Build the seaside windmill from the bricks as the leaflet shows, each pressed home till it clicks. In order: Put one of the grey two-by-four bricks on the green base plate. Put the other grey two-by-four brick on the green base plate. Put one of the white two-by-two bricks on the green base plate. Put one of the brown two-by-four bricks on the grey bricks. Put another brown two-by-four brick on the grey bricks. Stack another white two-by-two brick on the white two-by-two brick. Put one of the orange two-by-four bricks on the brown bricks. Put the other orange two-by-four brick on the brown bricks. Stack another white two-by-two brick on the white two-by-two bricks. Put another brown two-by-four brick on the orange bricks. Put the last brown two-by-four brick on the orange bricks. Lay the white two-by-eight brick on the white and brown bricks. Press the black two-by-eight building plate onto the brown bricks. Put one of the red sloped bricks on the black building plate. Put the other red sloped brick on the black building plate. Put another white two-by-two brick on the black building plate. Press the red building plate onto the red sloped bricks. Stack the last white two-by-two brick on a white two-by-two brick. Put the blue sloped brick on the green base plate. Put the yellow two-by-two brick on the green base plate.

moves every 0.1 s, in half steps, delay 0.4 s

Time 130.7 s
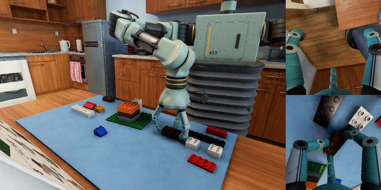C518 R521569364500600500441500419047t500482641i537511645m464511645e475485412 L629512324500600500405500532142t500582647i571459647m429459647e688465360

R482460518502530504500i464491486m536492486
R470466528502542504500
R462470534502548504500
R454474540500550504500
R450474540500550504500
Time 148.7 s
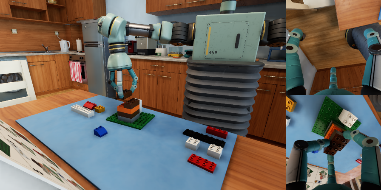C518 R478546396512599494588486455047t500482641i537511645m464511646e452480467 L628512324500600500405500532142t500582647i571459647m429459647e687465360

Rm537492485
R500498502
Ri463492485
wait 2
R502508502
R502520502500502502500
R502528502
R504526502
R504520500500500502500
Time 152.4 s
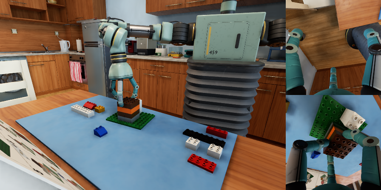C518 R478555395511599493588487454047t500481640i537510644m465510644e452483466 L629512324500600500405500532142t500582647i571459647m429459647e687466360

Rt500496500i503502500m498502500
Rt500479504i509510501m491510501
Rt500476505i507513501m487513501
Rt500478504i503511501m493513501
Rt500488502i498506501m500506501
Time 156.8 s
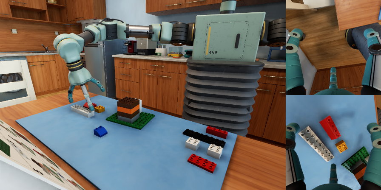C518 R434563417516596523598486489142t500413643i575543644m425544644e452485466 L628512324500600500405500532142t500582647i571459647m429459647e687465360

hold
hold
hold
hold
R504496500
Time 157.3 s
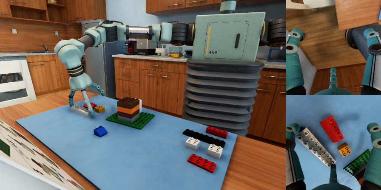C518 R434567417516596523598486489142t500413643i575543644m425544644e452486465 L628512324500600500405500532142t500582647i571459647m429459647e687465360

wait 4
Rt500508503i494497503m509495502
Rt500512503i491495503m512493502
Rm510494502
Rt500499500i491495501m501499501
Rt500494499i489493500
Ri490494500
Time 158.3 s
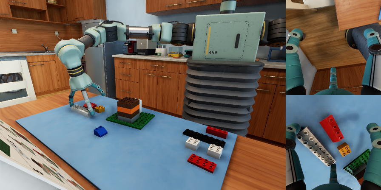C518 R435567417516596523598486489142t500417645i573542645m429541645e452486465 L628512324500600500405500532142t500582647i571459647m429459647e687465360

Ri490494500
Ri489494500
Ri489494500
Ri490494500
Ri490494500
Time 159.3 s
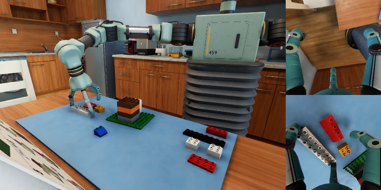C518 R435567417516596523598486489125t500415645i542524647m432540647e452486465 L628512324500600500405500532142t500582647i571459647m429459647e687465360

Ri497499500m517472504
Ri500500501m516471504
Rm516470504
hold
R502496502
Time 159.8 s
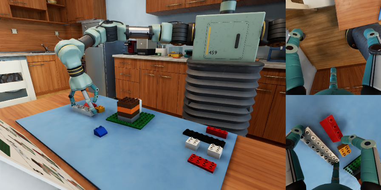C518 R435566417516596523598486489105t500421646i524514643m441546647e452486465 L628512324500600500405500532142t500582647i571459647m429459647e687465360

R502488502
R502476502
R502464502
R506452502t501521504m518471503
R526438500500498502500
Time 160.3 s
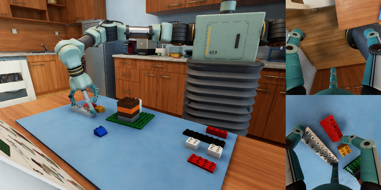C518 R435566417516596523598486489107t500421646i525514644m438544647e452486465 L628512324500600500405500532142t500582647i571459647m429459647e687465360

R552426499500496502500
R584424499500492500500
R608428497500492500500
R624434497500492500500
R632440497500494500500t501522504m519471503
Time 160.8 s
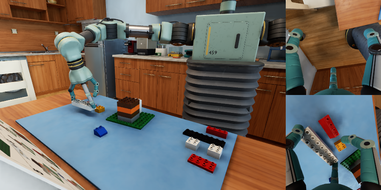C518 R438557417516596523599486490107t500421646i525514644m437543647e452482468 L628512324500600500405500532142t500582647i571459647m429459647e687465360

R634442497500494498500
R634446497500494498500
R636450495500492498500
R636462497500492498500t501522505m520470504
R626492497502492498500e502486452
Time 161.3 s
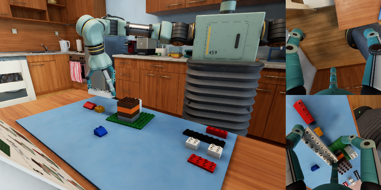C518 R462543416514596523599487495107t500421645i525514644m436543647e452479473 L628512324500600500405500532142t500582647i571459647m429459647e687465360

R608522499502494498500t501521504m520470503
R572546499500494498500
R538554500500494498500
R514540500
hold
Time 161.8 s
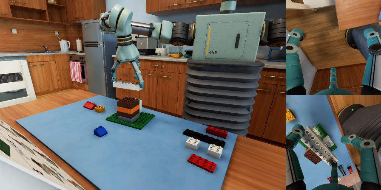C518 R488538416513596524599487501108t500420645i525514644m435542647e453476466 L629512324500600500405500532142t500582647i571459647m429459647e687465360

hold
R500498502
R500498502
hold
hold
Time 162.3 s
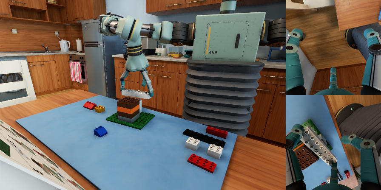C518 R493546416513596525599486503108t500420645i525514644m435541647e453479462 L628512324500600500405500532142t500582647i571459647m429459647e687465360

hold
R500498502
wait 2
R504504500502502500500
R506510500504504500500
R506514500
R504512500
R502508500500502500500
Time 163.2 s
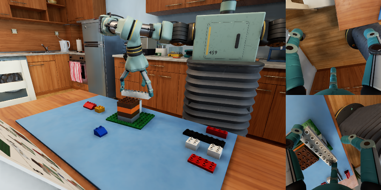C518 R493546416513596525599486503108t500420645i525514644m435541647e453479463 L628512324500600500405500532142t500582647i571459647m429459647e687465360

R502504502
R502502502
hold
R500500502
R500500502
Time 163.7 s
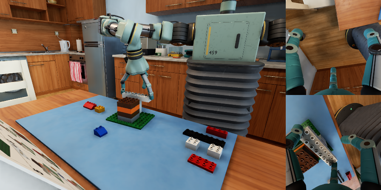C518 R494549415513596526599486501108t500420645i525514644m435541647e453480461 L628512324500600500405500532142t500582647i571459647m429459647e687465360

hold
R502500502
hold
hold
R500502502
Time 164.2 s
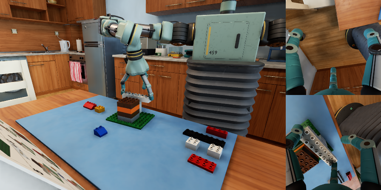C518 R494550415513596526599486501108t500420645i525514644m435541647e453480461 L629512324500600500405500532142t500582647i571459647m429459647e687465360

R500506502t501522505m520471503
R500510502
R500514502
R500516502
R500518502
Rt501522505
hold
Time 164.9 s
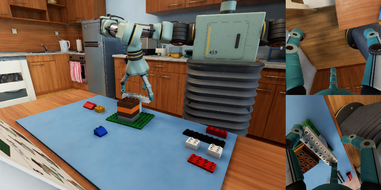C518 R494550415513596525599486501108t500419645i525514644m436541647e453481461 L629512324500600500405500532142t500582647i571459647m429459647e687465360

R500514502t500524505m524482504
hold
hold
hold
hold
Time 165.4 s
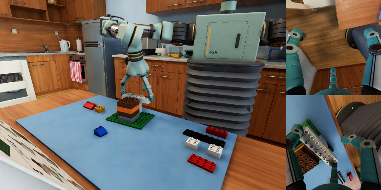C518 R494551415513596525599487500108t500419645i525514644m436541647e453481461 L629512324500600500405500532142t500582647i571459647m429459647e687465360

R504504506
R504498506t500516505m516484504
R504496506t500506502m505495502
Rt500499500i501500500m499500500
Rt500498499i502501500m498501500
Rt500497499i503502500m497501500
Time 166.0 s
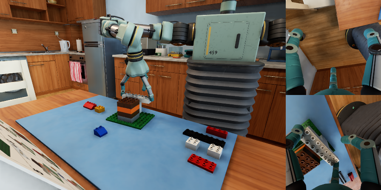C518 R493551415512596525599488500106t500421645i525514644m440545646e453481461 L629512324500600500405500532142t500582647i571459647m429459647e687465360

Rt500496499i504503500m496502500
Rt500495500i519511502m488501497
Rt500492498i534520503m480503491
Rt500491495i546527498m474506485
Rt500490493i539523493m479507486
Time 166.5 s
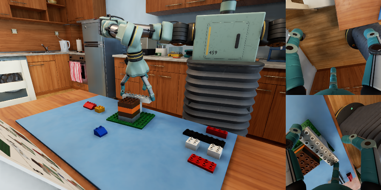C518 R494551416513596526599486501114t500416644i527516644m437548646e453481461 L629512324500600500405500532142t500582647i571459647m429459647e687465360

Rt500495496m488504492
Rt500500499m498499499
Rt500503502m503497503
Ri502501499m506496504
Rm507496505
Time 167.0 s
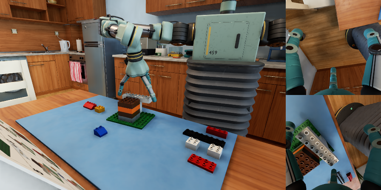C518 R494551415514596526599486501142t500405639i574543644m411553633e453481461 L629512324500600500405500532142t500582647i571459647m429459647e687465360

Rm507496505
Rm505497504
hold
hold
R500484502m501499501
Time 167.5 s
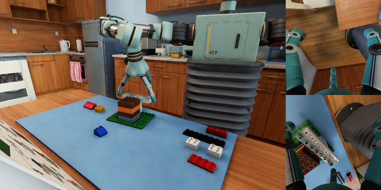C518 R494551415514596526599486501142t500407640i581547640m415549636e453481461 L628512324500600500405500532142t500582647i571459647m429459647e687465360

R500470502
R500456502
R502454502
R502466502
hold
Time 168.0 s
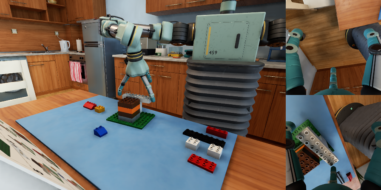C518 R494549416513596526599486500142t500407640i581547640m419547640e453481461 L628512324500600500405500532142t500582647i571459647m429459647e687465360

hold
hold
hold
Rt500501501i499499501m502499501
Rt500505503i495497503m505497503
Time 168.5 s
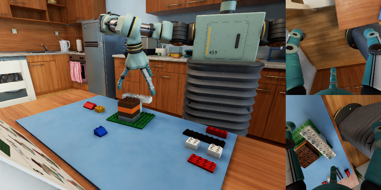C518 R494544416514596526599486501142t500407640i581547640m419547640e453478462 L628512324500600500405500532142t500582647i571459647m429459647e687465360

Rt500509505i492495505m508496505
Rt500510505i491495506m508495506
Rt500507504
hold
Rm502499501
hold
R502496502t500504500i496497500m504498500
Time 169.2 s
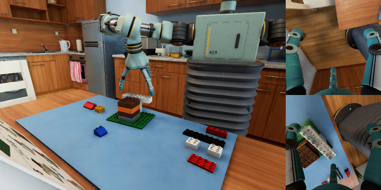C518 R494544416514596526599486501142t500416645i573543645m426543645e453478462 L628512324500600500405500532142t500582647i571459647m429459647e687465360

R502486500498494500500t500512500i489494500m511494500
R504476498494488500500i490494500
R514468490492482498500t500509500i490494500m510494500
R524468480490480498500t500506500i490494500m510494500
R538478466492480498500t500506500i490494500m510494500e510474452
R548490454492480500500t500505499i490494500m510494500e515480432
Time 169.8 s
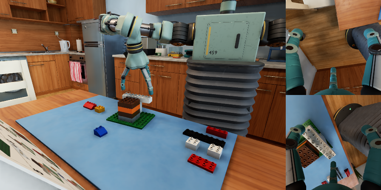C518 R494542415513596526599486503128t500428647i562536647m438536647e453478462 L628512324500600500405500532142t500582647i571459647m429459647e687465360

R557502447492480500500t500506499i490494500m510494500e517486422
R559510445492480500500t500507500i490494500m510494500e521496416
R559516445492480498500t500508500i490494500m510494500
R559518445492480498500t500509500i490494496m510494496
R559520445490480498500t500509500i490494492m510494492
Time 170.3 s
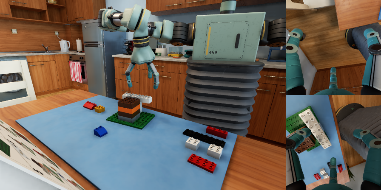C518 R501539408510597521597486518100t500437647i548528647m451528647e455474453 L629512324500600500405500532142t500582647i571459647m429459647e687465360

R559520445490480500500t500509500i489494488m511494488
R559522447490480500500t500510499i496498494m504498494
R559522445492480500500t500512493i496498494m504498494
R559522445492480500500t500512490i498499496m502499496
R559522445492480500500t500511488
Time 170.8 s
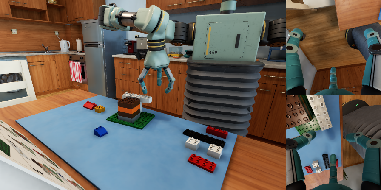C518 R512542397509598518594486532071t500449647i534519642m466519642e459474440 L629512324500600500405500532142t500582647i571459647m429459647e687465360

R559522447492480500500t500510496i493496496m507496496
R557522447492480500500t500499501i500500499m501500500
R557522447492480500500t500500499i501500500m499500500
R557522445492480500500t500502498i498499499m502499499
R559522447492480502500t500501497i502501501m498501501
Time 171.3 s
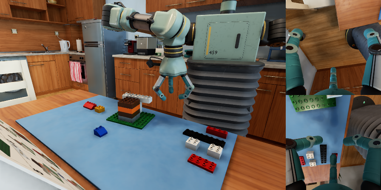C518 R525548384506599513587489547048t500468635i527516632m473516632e469477421 L629512323500600500405500532142t500582647i571459647m429459647e688465360

R557524447492480502500
R557526447492480502500t500499498
R555530449492480502500m499501500
R550534452492480502500e554518453
R544536456492480502500e554518457
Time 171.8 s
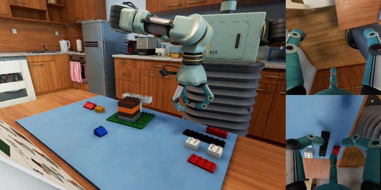C518 R538553372504600509580492560046t500468634i527515632m473515633e480479408 L629512323500600500405500532142t500582647i571459647m429459647e688465360

R534538466492480502500
R526540476492480502500
R514536488492480502500
R508530496492480502500
R502518500
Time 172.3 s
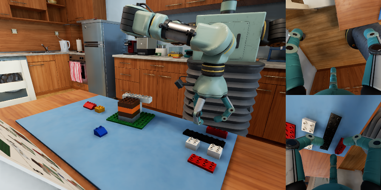C518 R547560363501600505571496570048t500468633i528516633m472516633e489482399 L629512323500600500405500532142t500582647i571459647m429459647e688465360

R500508502498492500500
hold
hold
hold
hold
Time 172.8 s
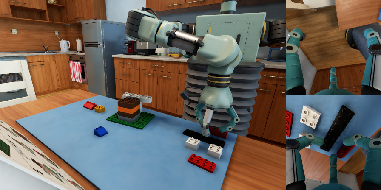C518 R550567360500600500561500579048t500468633i528516633m472516633e494486396 L629512324500600500405500532142t500582647i571459647m429459647e687466360

hold
R498498504
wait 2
R498504504
R498512504
R498524504
R500532502
R500534502
R500530502
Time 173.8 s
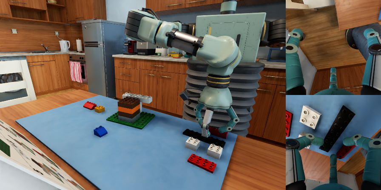C518 R550567360500600500561500579048t500468633i528516633m472516633e493487396 L629512323500600500405500532142t500582647i571459647m429459647e688466360

R500518502
R500508502
hold
hold
Rt500504500i496498500m504498500
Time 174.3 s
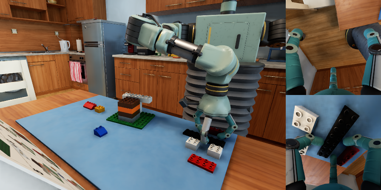C518 R550574360500600500561500579048t500468633i528516633m472516633e494491396 L629512323500600500405500532142t500582647i571459647m429459647e688466360

Rm504497500
Rt500504500i496498500m504497500
Rt500498500i496497500m504497500
Rt500499500i498498499m502498499
Rt500502499i495497497m505497497
hold
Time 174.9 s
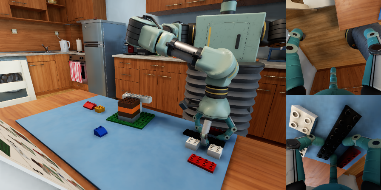C518 R550575360500600500561500579044t500470633i526515633m474515633e494492396 L629512324500600500405500532142t500582647i571459647m429459647e688466360

Rt500504498i495497498m505497498
Rt500504498i497497499m503497499
Rt500506498i496496499m504496499
Ri497496499
hold
hold
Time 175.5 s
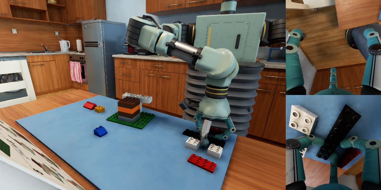C518 R550575360500600500561500579037t500470632i521513631m480513631e494492396 L629512323500600500405500532142t500582647i571459647m429459647e687466360

R498490502
R498478502
R498464502
R498454504500502500500m501495499
R486446510500516500500
R470440518500530502500i498497498m502497498
R444440529500542502500
R426444541500546502500
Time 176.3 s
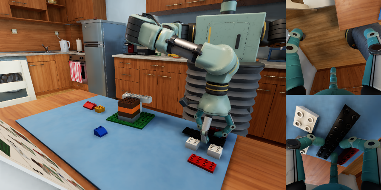C518 R550571360500600500561500579035t500470633i519513632m481513631e494490396 L629512323500600500405500532142t500582647i571459647m429459647e687466360

R414452547500548502500
R407458551500548502500
R405462551500546502500
R405464551500546502500
R405466551500546502500
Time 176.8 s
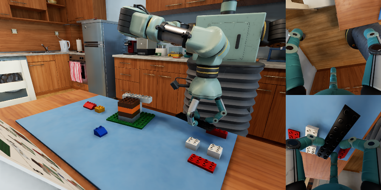C518 R539559366499600500580501560034t500470633i518513631m482513631e483482404 L629512323500600500405500532142t500582647i571459647m429459647e687466360

R405466551500548502500
R405466551502548502500e447482583
R405466551500546502500e451482588
R407466551500546502500
R407468551500546502500
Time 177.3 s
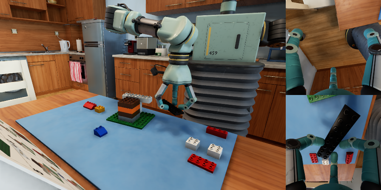C518 R519552376498600500595502530034t500470633i518513631m482513631e469478421 L629512324500600500405500532142t500582647i571459647m429459647e688466360

R405470551500548504500
R406476549500546504500
R414490547500548504500
R426504541500546502500
R450522528500548502500
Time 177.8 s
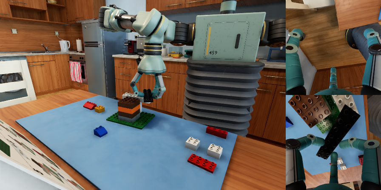C518 R501546385497600501600503500034t500470633i518513631m482513631e460476437 L629512324500600500405500532142t500582647i571459647m429459647e688466360

R472530516500544504500
R492524506500532504500
R500512502
R502502502
hold
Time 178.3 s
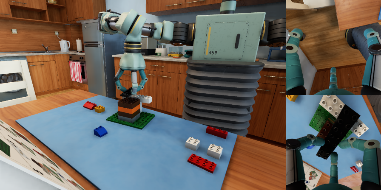C518 R485547393496600502593505463034t500470633i518513631m482513631e454479453 L628511324500600500405500532142t500582647i571459647m429459647e687465360

hold
hold
hold
R504496500
hold
hold
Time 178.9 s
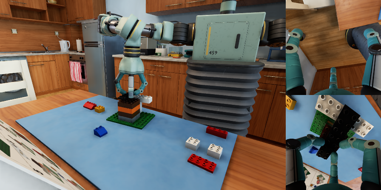C518 R484549393495600502590506457034t500470633i518513631m482513631e454480453 L628512324500600500405500532142t500582647i571459647m429459647e687465360

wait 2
R502504502
R502510502
R502514502
R502514502
R502510502
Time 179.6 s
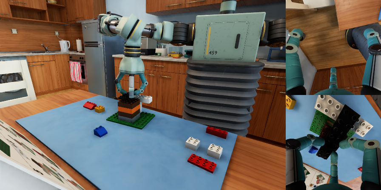C518 R485549393495600503590506457034t500470633i518513631m482513631e454480453 L629512324500600500405500532142t500582647i571459647m429459647e687465360

hold
R500502502
hold
R500502502
R500502502
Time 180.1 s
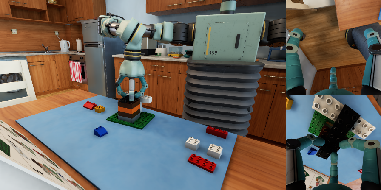C518 R485552393495600503590506457034t500470633i518513631m482513631e454481452 L628512324500600500405500532142t500582647i571459647m429459647e687465360

R502502502
hold
hold
R502498502
R502496502
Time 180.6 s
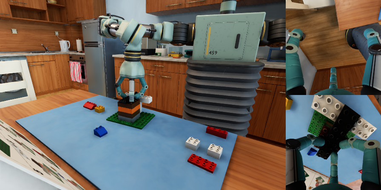C518 R485552393495600502590506457033t500470633i518513630m482513631e454481452 L629512324500600500405500532142t500582647i571459647m429459647e687465360

R502494502t500503498i502499500m498498500
Rt500500499i506501502m494501502
Rt500498499i509503502m490503502
R500496502500500500500t500498500i509503502m490504502
Rm494503501
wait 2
R502482502
R500470506t500498502i504502505m496502505e502482500
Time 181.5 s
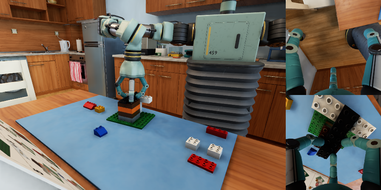C518 R485552393495600503590506457044t500469632i525515632m475515632e454481452 L628512324500600500405500532142t500582647i571459647m429459647e687465360

R490466518498500498500t500494506i505503506m495503506
R480476532498500494500i504503506m496502506
R476488538496500492500
R478494536496500492500t500498502m500500501
R486500524496500494500t500500501
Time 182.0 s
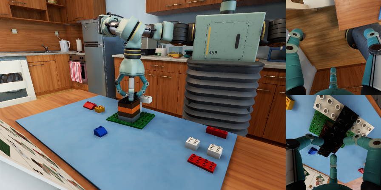C518 R485549393495600503590506457052t500467634i530517635m470517635e454480453 L628512324500600500405500532142t500582647i571459647m429459647e687465360

R492504512
R498508504
R500508502
R502508502
R502508502
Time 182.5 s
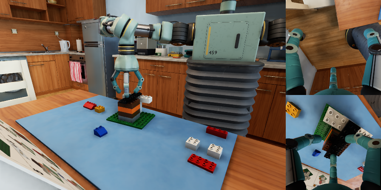C518 R480548399500600500590500457060t500462640i533519639m467519639e452481464 L628511324500600500405500532142t500582647i571459647m429459647e687465360

R502510502
R502514502
R502518502
R500522502
R500526504
